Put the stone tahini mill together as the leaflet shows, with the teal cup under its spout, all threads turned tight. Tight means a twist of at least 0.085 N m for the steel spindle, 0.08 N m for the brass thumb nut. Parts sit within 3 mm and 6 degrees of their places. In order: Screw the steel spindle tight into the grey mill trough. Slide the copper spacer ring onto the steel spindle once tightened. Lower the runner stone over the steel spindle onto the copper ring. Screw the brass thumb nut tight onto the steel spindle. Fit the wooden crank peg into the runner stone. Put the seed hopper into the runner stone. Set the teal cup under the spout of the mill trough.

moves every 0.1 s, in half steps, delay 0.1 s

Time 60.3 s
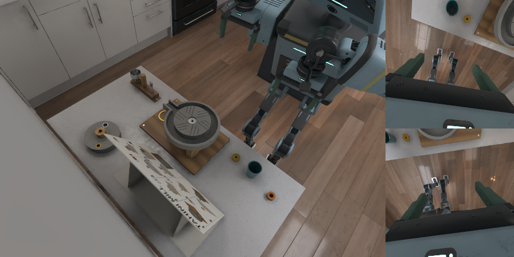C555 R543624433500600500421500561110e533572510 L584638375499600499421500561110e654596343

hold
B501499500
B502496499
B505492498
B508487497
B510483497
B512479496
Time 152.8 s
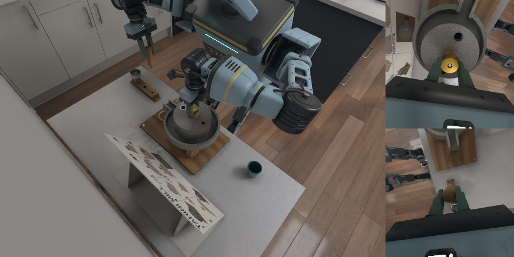C555 R460646442518597482430500428025e423617519 L505664385500600500575500566034e570614344

L500500500500616500500
L502500500500616500500
L502500500502616500500e501514496
L502500500502616500500
L502500500500616500500
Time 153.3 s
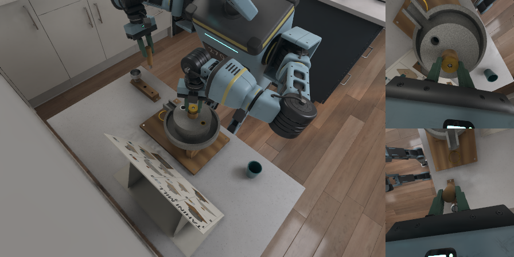C555 R460646442518597482430500428025e423617519 L505664385499600500594501465034e570618344

L502500500500616500500e500510498
L502500500500616500500
L502500498500618500500
L502502498500618500500
L500502498500606500500e500510498
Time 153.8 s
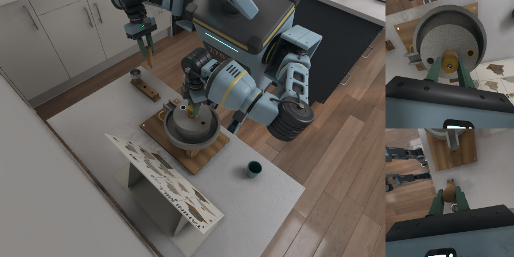C555 R460646442518597482430500428025e423617520 L505664386499600500525500403035e569621343

L500502498500574500500
L500500498500544500500
L500500500500520500500
hold
hold
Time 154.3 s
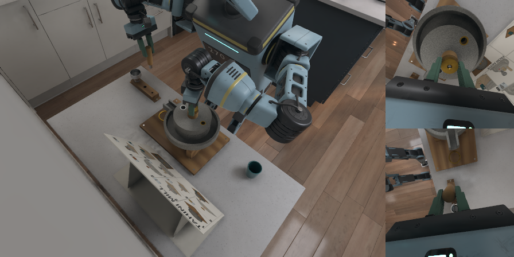C555 R460646442518597482430500428025e423617519 L505664385499600500466499406035e569623343

R517498487 L500498500500500500540
R536494470 L500494500500500500540
R557490451 L500478498500500500540
R573488440 L505462495500498500530
R585486432 L530458481500490500500
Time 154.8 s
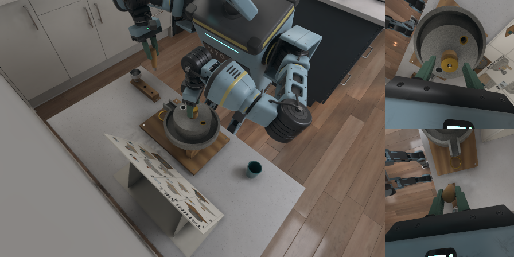C555 R467645436518597482430500428025e423615510 L505662385499600500466499406069e569622343

R590484424e526464389 L557468465500482500500
R593486423e535462390 L578502451500476500500e591502477
R593486423e545466392 L587536444500470500500e611520483
R592484425e553468396 L589556445502468500500e616532486
R592486425e560470403 L587562446500470500500
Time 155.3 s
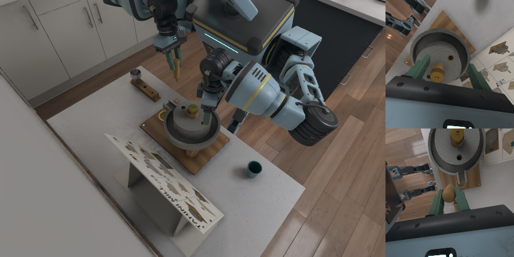C555 R491641416518597482430500428025e430606480 L521659375499600499483499401084e587621340

R591488422e567476406 L586562448500470500500
R585492419e572484411 L584564450500470500500
R573506409e573496417 L584566448500468498500
R555520404e570506427 L584564448500468498500
R524534411e550520444 L584564448500470500500
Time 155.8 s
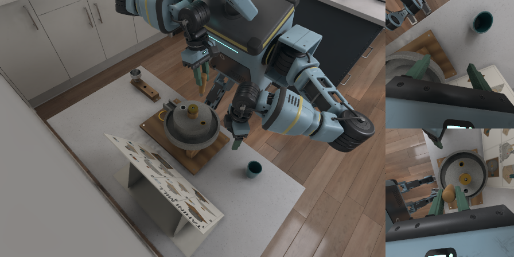C555 R516640391518597482430500428025e453601451 L546678359499600500515500401084e624632344

R497540424e529530462 L582562449500470500500
R483536448e512526480 L573556456500474500500
R483528471e504516490 L563548462500478500500
R488514486 L548534472498482500500
L530524481498488500500
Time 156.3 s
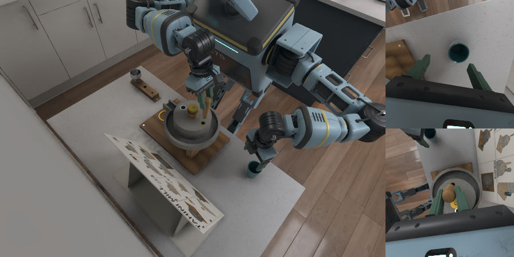C555 R515649376518597482430500428025e457606445 L566693347499600500539501408084e644633354

L514512490
hold
hold
hold
hold
hold
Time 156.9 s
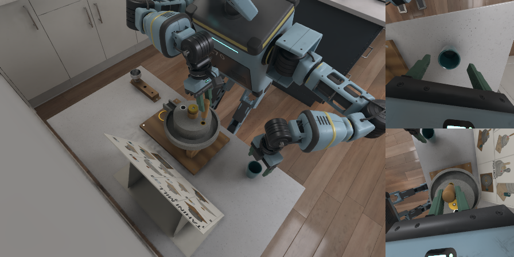C555 R515649375518597482430499428025e457606445 L569695345499600499542500409084e646633355

L498500500
hold
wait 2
R500514500 L496514497500500500492
R500530498 L494530497
R498534498500500498500 L496540499
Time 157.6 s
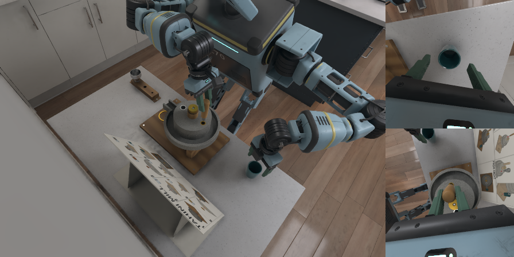C555 R515651375518597482430499428025e457608445 L568697345499600499542500409076e644634355

R498528500 L498540500
R500524500 L500536500
R500524500 L500526500
R500524500 L500514500
R500524500
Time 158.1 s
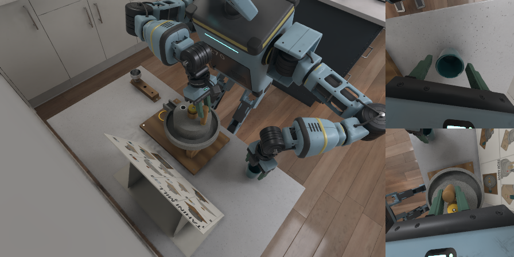C555 R515658375519596482430500428025e456611444 L567706345499600499542500409076e643636354

R500514500
hold
hold
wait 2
R498508500502500500540 L500500500500500498476
R498508500502500500540
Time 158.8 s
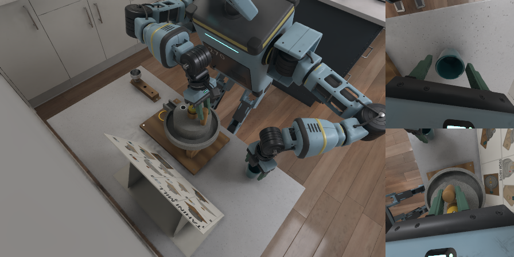C555 R515660375519596481430500428026e455613444 L567706345499600499542500409076e643636354

R500502500500500500540
R502498500500500500532
hold
R500500500
R498488500 L500488500
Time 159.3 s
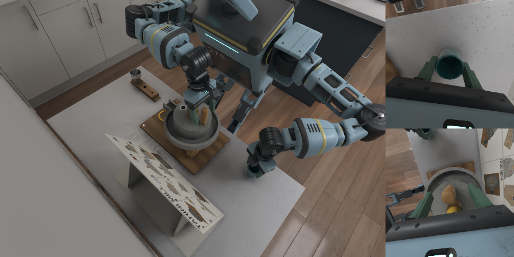C555 R515661375519597482430500428080e455613444 L567707345500600499542500409057e643636353

R500464500 L500468500
R492442509e500466510 L498442500500504500500
R479434525e488460522 L498416500500512500500
R459456550e460476542 L498400502500520500500
R438500574502500502500e430502565 L496390501502526500500
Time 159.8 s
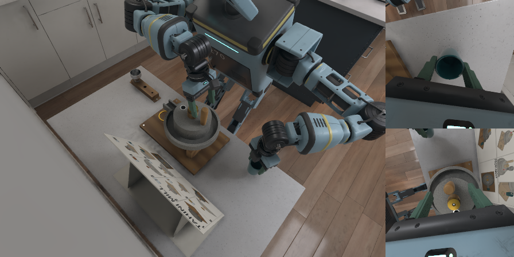C555 R512649379519597482430500428080e452606450 L567692345499600499536500407057e644633354

R424534588e420520575 L496392501502526500500
R419544591e420524587 L496402501500524500500
R421544590 L498426502500520500500
R423544590 L498448500500514500500
R423544592504500503500 L498470500500508500500
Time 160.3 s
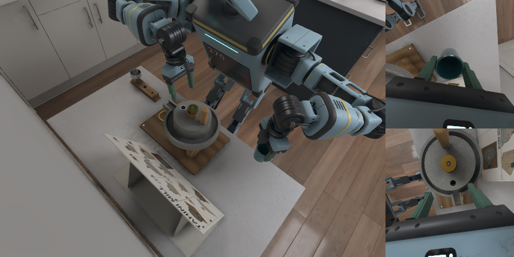C555 R492658402518597482430500428080e431614474 L567667346499600500516500401057e642629353

R423544592e453528607
R421544590e461528617 L500498500
R421542590e471534621
R423542592e483534623
R423542592e494530625
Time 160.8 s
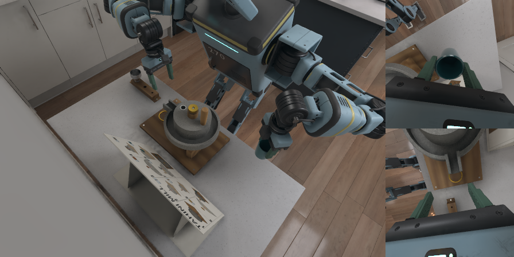C555 R473668425517597483430500428080e422621499 L566665346499600500514500401057e642629353

R421544590502500502500e505528625
R421544590
R423542590
R421542592504500503500
R426540587
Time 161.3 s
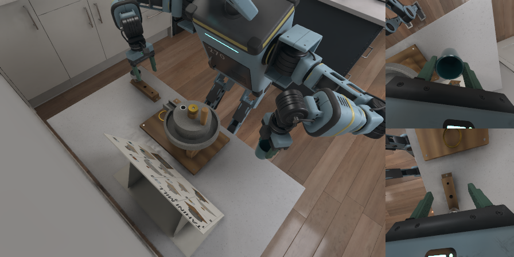C555 R452680450516597484430500428080e425629534 L566665346499600500514500401057e642629353

R434536578
R446530564
R462520542
R477512524
hold
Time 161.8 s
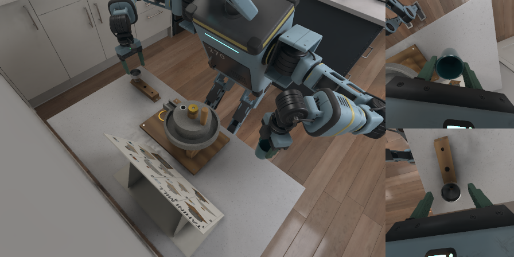C555 R435689469515598485430500428080e434632555 L566665346499600500514500401057e642629353

hold
hold
R500516500500500500495
R500532500
R500542502
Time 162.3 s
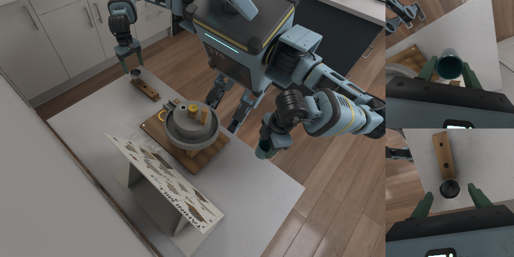C555 R435692470515598485430500428075e434633555 L566665346499600500514500401057e642629353

R500542500
R500536500
R500526500
R498514500
hold
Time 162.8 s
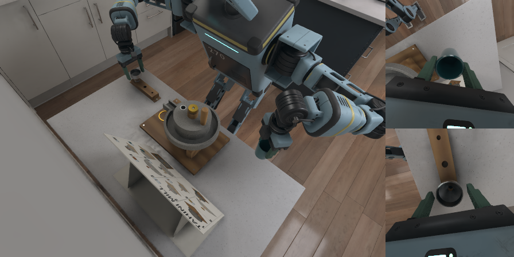C555 R435701470515598485430500428075e434634554 L566665346499600500514500401057e642629353

hold
hold
R502500500500500500475
hold
R500500500
hold
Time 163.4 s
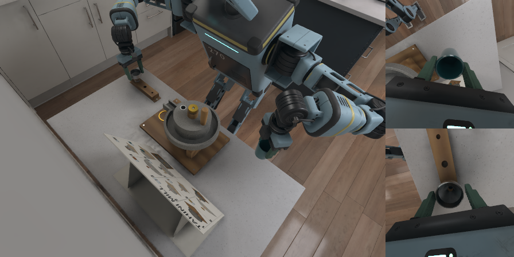C555 R435701470515598485430500428059e434634554 L566665346499600500514500401057e642629353

hold
hold
R500486500
R500464500
R505442495
R515428482
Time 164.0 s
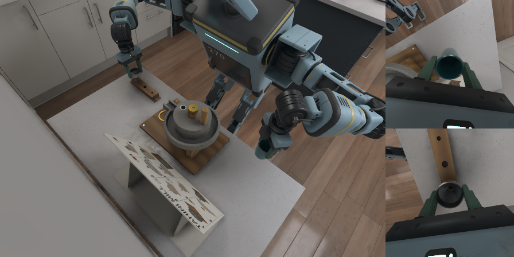C555 R435696470515598485430500428054e434633554 L566665346499600500514500401057e642629353

R534426459e476482461
R554434432e463478433
R568440414
R575444410
R575444410
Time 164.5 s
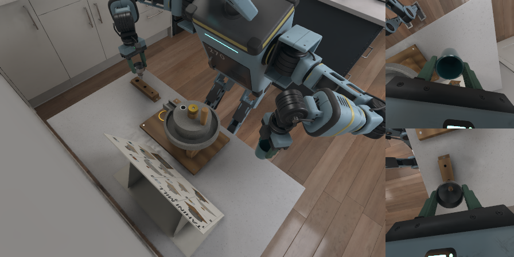C555 R445679457515598485430500428054e427629541 L566665346499600500514500401057e642629352

R575442410500500500500e475460378
R574442412
R572442411
R573446409
R575452408e524458374
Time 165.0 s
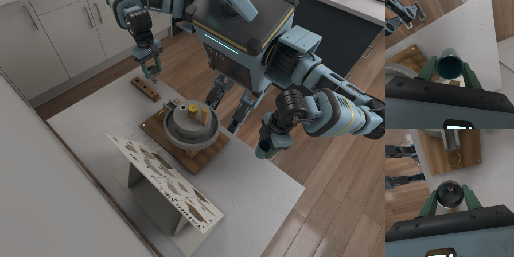C555 R467662429515598486430500428054e423617500 L566665346499600500514500401057e641629352

R578458404e533458380
R580466402e545462382
R577476408
R570484415
R557490429
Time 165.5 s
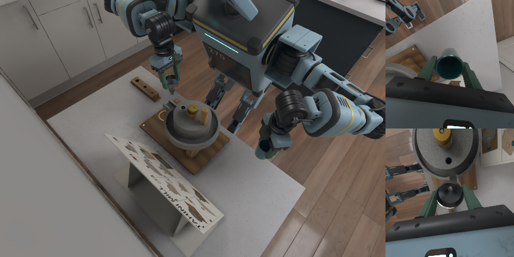C555 R488653404515598486430500428054e435609469 L566665345499600500514500401057e642629352

R539496452
R521500473
R508500489
hold
hold
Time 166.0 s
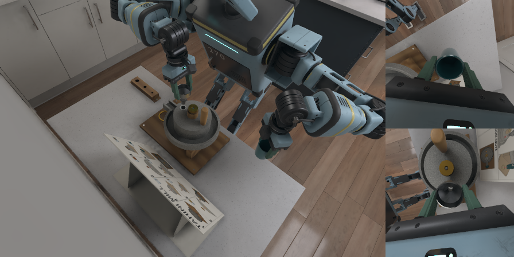C555 R496652394515598485430500428054e440608462 L566665346499600500514500401057e642629353

hold
hold
R498520500e498506500
R498538500e496510501
R500538500e496514499
R500530500
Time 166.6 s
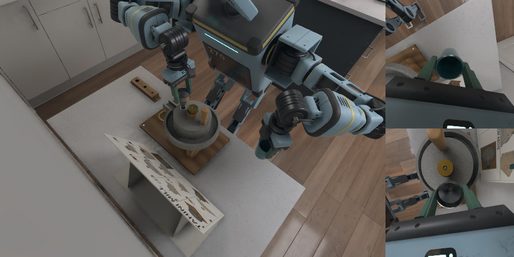C555 R496657394515598485430500428054e439609462 L566665346499600500514500401057e642629353

R500530500
R500530500
R500518500
hold
hold
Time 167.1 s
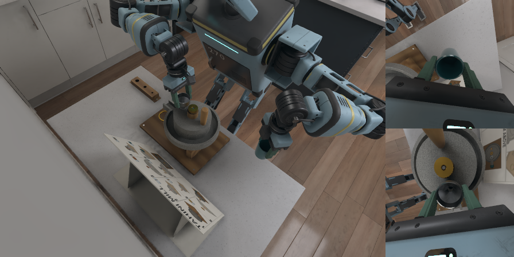C555 R496664394515598485430500428054e438613461 L566665346499600500514500401057e642629352

hold
hold
Le500488500
Le500484502
Le502484500
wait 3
